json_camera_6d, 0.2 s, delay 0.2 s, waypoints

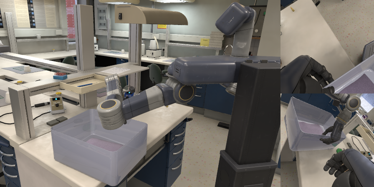R 177 21 1207, -11 95 29, -96 -3 -29, 40, tips 15 19 124, 21 75 126, 4 74 125, -13 75 122, -27 77 109. L -76 152 1139, -5 100 -3, -52 -5 -85, 0, tips 16 -39 124, 23 -52 125, 4 -53 125, -13 -52 122, -28 -52 109. Camera 650, 3 -95 -31
{"right": {"position": [0.177, 0.021, 1.207], "rotation": [0.264, 0.311, -0.913, -0.958, -0.026, -0.286], "gripper": 0.040, "thumb": [0.015, 0.019, 0.124], "index": [0.021, 0.075, 0.126], "middle": [0.004, 0.074, 0.125], "ring": [-0.013, 0.075, 0.122], "little": [-0.027, 0.077, 0.109]}, "left": {"position": [-0.076, 0.152, 1.139], "rotation": [0.855, 0.026, -0.518, -0.516, -0.054, -0.855], "gripper": 0.000, "thumb": [0.016, -0.039, 0.124], "index": [0.023, -0.052, 0.125], "middle": [0.004, -0.053, 0.125], "ring": [-0.013, -0.052, 0.122], "little": [-0.028, -0.052, 0.109]}}

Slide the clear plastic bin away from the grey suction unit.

{"right": {"position": [0.176, 0.021, 1.206], "rotation": [0.272, 0.310, -0.911, -0.956, -0.023, -0.294], "gripper": 0.041, "thumb": [0.015, 0.019, 0.125], "index": [0.021, 0.075, 0.125], "middle": [0.004, 0.074, 0.125], "ring": [-0.013, 0.075, 0.122], "little": [-0.027, 0.077, 0.109]}, "left": {"position": [-0.146, 0.147, 1.148], "rotation": [0.857, 0.032, -0.515, -0.513, -0.050, -0.857], "gripper": 0.001, "thumb": [0.020, -0.074, 0.105], "index": [0.019, -0.034, 0.115], "middle": [0.005, -0.043, 0.120], "ring": [-0.012, -0.046, 0.119], "little": [-0.028, -0.051, 0.109]}}
